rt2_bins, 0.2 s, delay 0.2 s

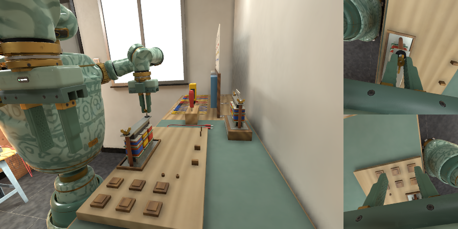R 421 -366 236, 0 0 -100, -100 0 0, 49. L 401 53 177, 0 0 -100, 100 1 0, 13. Base. Camera 665 -562 348, -24 93 -29, 97 23 -7

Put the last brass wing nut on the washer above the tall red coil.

0 128 128 128 128 128 128 141 128 128 126 128 128 128 238 128 128 128
